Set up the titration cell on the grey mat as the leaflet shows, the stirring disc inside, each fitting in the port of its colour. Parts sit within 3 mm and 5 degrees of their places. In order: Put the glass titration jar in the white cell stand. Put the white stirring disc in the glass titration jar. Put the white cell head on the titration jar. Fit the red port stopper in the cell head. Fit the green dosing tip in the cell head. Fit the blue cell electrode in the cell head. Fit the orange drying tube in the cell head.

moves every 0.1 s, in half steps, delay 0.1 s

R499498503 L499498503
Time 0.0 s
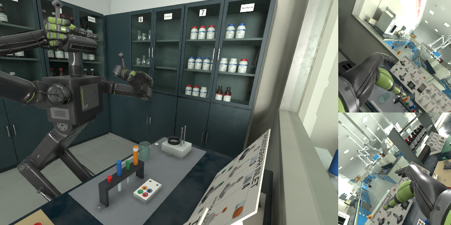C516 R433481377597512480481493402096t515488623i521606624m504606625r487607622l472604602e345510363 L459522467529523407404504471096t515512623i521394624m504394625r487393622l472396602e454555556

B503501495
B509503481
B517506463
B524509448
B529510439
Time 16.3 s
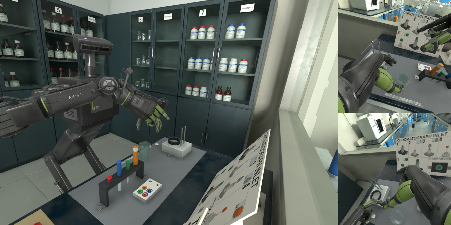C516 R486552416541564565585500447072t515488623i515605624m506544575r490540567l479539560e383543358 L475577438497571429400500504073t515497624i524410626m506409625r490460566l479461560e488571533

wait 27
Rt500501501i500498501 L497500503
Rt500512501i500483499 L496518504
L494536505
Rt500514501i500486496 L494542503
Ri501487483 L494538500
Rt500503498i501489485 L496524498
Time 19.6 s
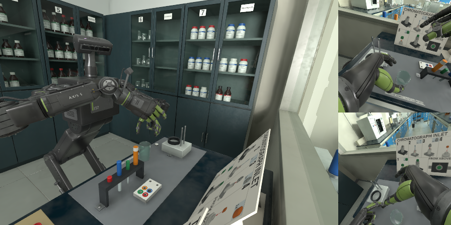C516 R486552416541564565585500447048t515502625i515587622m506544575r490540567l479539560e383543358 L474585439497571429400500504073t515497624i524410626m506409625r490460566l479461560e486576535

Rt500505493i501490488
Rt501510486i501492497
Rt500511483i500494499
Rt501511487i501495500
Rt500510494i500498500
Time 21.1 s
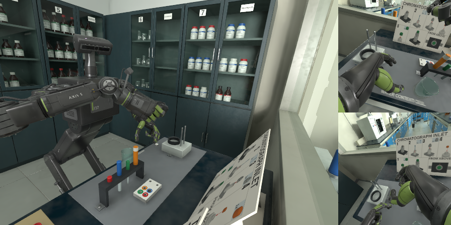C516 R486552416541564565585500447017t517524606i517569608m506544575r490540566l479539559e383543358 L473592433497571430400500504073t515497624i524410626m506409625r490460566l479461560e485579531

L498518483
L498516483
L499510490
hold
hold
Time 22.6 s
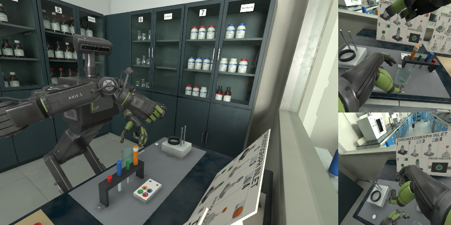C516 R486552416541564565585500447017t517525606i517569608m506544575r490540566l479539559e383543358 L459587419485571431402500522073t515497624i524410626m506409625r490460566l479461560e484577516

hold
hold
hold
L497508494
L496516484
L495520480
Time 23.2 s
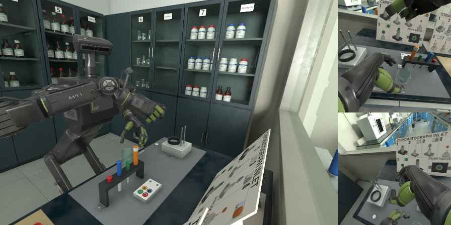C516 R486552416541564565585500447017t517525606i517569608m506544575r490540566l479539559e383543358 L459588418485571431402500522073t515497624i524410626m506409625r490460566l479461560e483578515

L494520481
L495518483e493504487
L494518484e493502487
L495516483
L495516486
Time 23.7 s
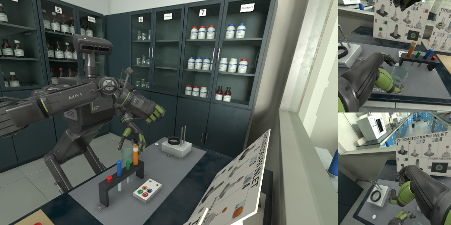C516 R486552416541564565585500447017t517525606i517569608m506544575r490540566l479539559e383543358 L457594412485571431402500522073t515497624i524410626m506409625r490460566l479461560e480580512

L496510493
hold
hold
hold
Lt500495500i500504500m500505500
hold
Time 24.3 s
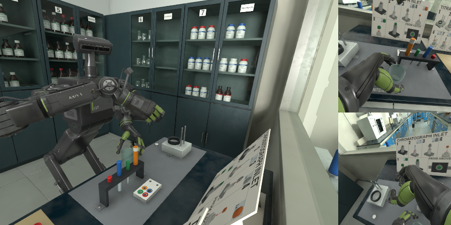C516 R486552416541564565585500447017t517525606i517569608m506544575r490540566l479539559e383543358 L457596411485571431402500522071t515496624i524410626m506410625r490460566l479461560e480581511

Lt500495500m500505500
Lt500495500i500504500m500505500
Lt500495500i500504500m501505500
Lt500495500i500504500m501505500
Lt500496500i500504500m500505500
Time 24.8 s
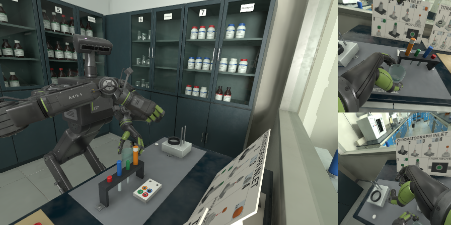C516 R486552416541564565585500447017t517525606i517569608m506544575r490540566l479539559e383543358 L457596411485571431402500522056t515488624i524417626m507418625r490460566l479461560e480581511

Lt500496500i500505500m500505500
Lt500496500m499500500
Lt500501500i500505500m500499500
Lt500497500i500501500m500503500l500500499
Lt500491499i499504499m500506499r500500498l500500498
Lt501484498i499506499m500508498r500500497l501500497
hold
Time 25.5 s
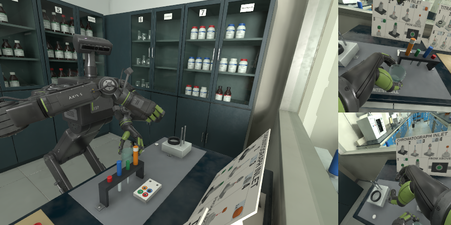C516 R486552416541564565585500447017t517525606i517569608m506544575r490540566l479539559e383543358 L457596411485571431402500522050t515486624i524421625m506421625r490460564l479461558e480581511

Lt501484498i500507499m500508498r500500497l501499497
Lt501485498r500500497
Ll501500498
Lr500500497l500500498
hold
L508490509r500499497l500500498
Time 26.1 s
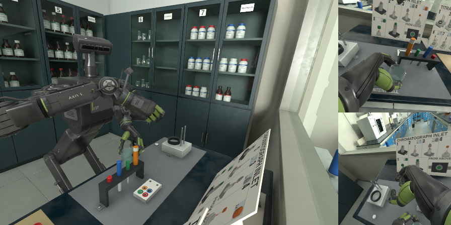C516 R486552416541564565585500447017t517525606i517569608m506544575r490540566l479539559e383543358 L457596411485571431402500522050t515486624i524421625m506421625r491460559l479460554e480581511

L522478521
L538468536500496500500l500499498
L553464552500488500500r499499498e524478546
L563460559500482500500e525476551
L565460562500478500500e521478549
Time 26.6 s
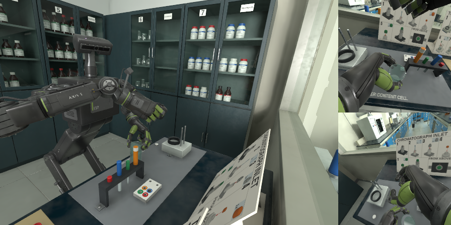C516 R486552416541564565585500447017t517525606i517569608m506544575r490540566l479539559e383543358 L469588421490571430401500514050t515486624i524421625m506421625r490458556l478459552e485576521

L565462562500474500500r500498499l500499499e517480545
L565464562500474500500e514480544
L567466564500474500500e511480547
L567466564500472500500e511480547
L568468565499472499500e507480546
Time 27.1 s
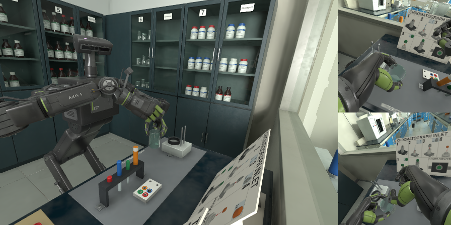C516 R486552416541564565585500447017t517525606i517569608m506544575r490540566l479539559e383543358 L488579438507571430401500489050t515486624i524421625m506421625r490457555l478458551e488571534

L568474565500472500500e505484547
L570480564500476500500e502486550
L567488561500482500500e498488554
L556500552500488500500e493498555
L538518536e490504545
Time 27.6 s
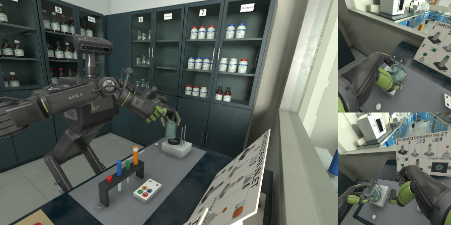C516 R486552416541564565585500447017t517525606i517569608m506544575r490540566l479539559e383543358 L506576454521571432404500470050t515486624i524421625m506421625r490457555l478458551e488568548

L519522521
L505510509
hold
hold
hold
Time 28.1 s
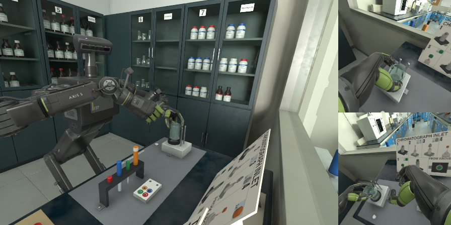C516 R486552416541564565585500447017t517525606i517569608m506544575r490540566l479539559e383543358 L509579456521571432405500470050t515486624i524421625m506421625r490457555l478458551e487569552

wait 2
L499500501
L497504500
L497506500
L499508501
L499508501
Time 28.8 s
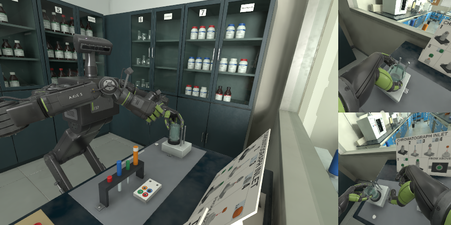C516 R486552416541564565585500447017t517525606i517569608m506544575r490540566l479539559e383543358 L509581456521571432405500470050t515486624i524421625m506421625r490457555l478458551e487570552

L499508501
L499510501
L499510501
L500508503
L500508503
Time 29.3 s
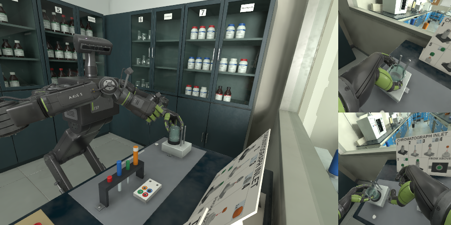C516 R486552416541564565585500447017t517525606i517569608m506544575r490540566l479539559e383543358 L509584456521571433405500470050t515486624i524421625m506421625r490457555l478458551e486571553

L497506503
L497502503
hold
hold
Lt501491499i499504500m500505499
Lt500498500i500501500m500501500
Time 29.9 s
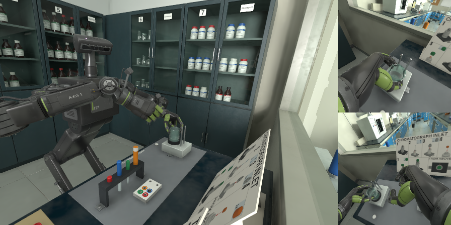C516 R486552416541564565585500447017t517525606i517569608m506544575r490540566l479539559e383543358 L509585456521571432405500470050t515486624i524421625m506421625r490457555l478458551e486572553

Lt500502500i500498500m500498500
Lt500504500i500496500m500496500
Lt500508500i500492500m500492500r500501501l500501501
Lr500501502
Lt500504500m500496500r500502506l501502505
Lr500501504l501501504
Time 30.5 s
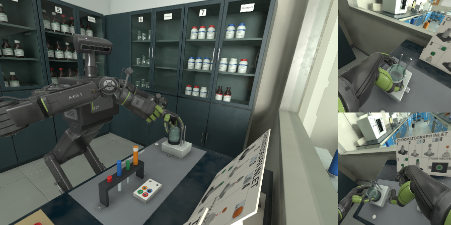C516 R486552416541564565585500447017t517525606i517569608m506544575r490540566l479539559e383543358 L509585456521571432405500470067t515494624i524413625m506413625r490458558l478460552e486572553

Lr500502507l500500505
Ll500501504
Lr500501505l501501504
Lr500500502
hold
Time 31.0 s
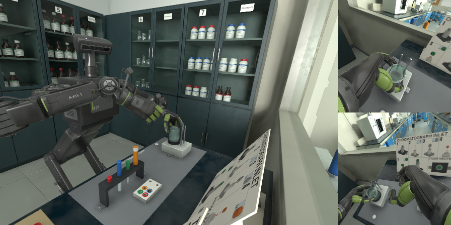C516 R486552416541564565585500447017t517525606i517569608m506544575r490540566l479539559e383543358 L509585456521571432405500470067t515494624i524412625m506413625r490460566l479461559e486572553

R500498503499496501500 L500488500
R501498504493482504500 L501462501500504500500
R501498507488468505500 L504432504500508500500e514462509
R502496511486464505500 L511412512500514500500
R502496517486464505500 L526414522500520500500
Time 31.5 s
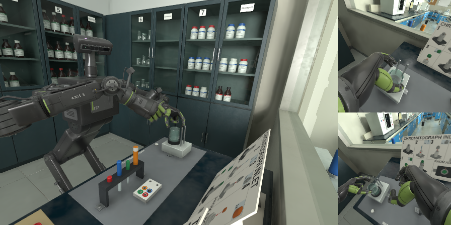C516 R486552417526570566593500464017t517525606i517569608m506544575r490540566l479539559e386542359 L510572457517571431403500476067t515494624i524412625m506413625r490460566l479461559e488565554

R502498523487464504500e531490510 L548442540497528500500
R502502526486466502500e535494511 L564482555497534500500
R503502530486466502500e540496514 L568528557497532500500
R503504533486464502500 L563562551497528500500
R502506531484464501500 L553580543497526500500
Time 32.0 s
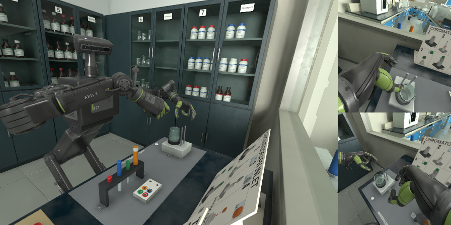C516 R486554425500580560600500500017t517525606i517569608m506544575r490540566l479539559e396541362 L527574470495570429400500506067t516494624i524412625m506413625r490460566l479461559e480562574

R500506533485466498500 L540580534499524499500
R500508535486466497500 L526570522499522499500
R498512540486466497500 L515548513499518499500e494504505
R500514541486466497500 L505524506500510500500e499498501
R500516541486464497500
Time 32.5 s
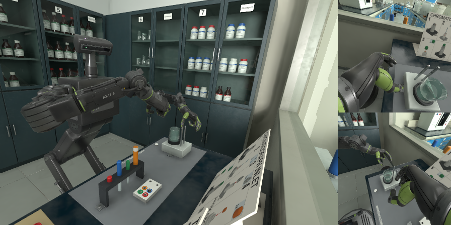C516 R486557434486587547596499529017t517525606i517569608m506544575r490540566l479539559e407541368 L532587475484569430402500522067t516494624i524412625m506413625r490460566l479461559e477564579

R498520542487464495500
R498522542488466492500 L497498500
R498526542488466492500
R497528541488466492500
R497532541489466491500
